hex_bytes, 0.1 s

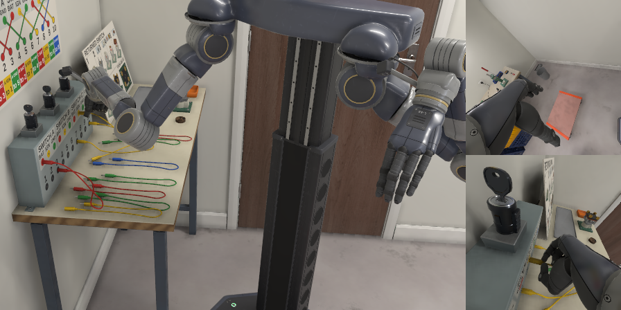R -462 755 1541, -40 91 7, 19 0 98, 0, tips 15 39 105, 18 55 111, 6 45 62, -10 43 56, -22 42 51. L 321 479 767, 0 100 0, 58 0 81, 96, tips 15 12 123, 21 -106 124, 4 -106 125, -13 -107 122, -28 -104 102. Base. Camera 885, 2 50 87, 100 -5 0

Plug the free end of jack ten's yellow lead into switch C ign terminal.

7FA800803800800800FF28008008008047F07FB8008008008008008008008008008067FC7FF800800800000800800800800800800800800800800800800800800800800800800
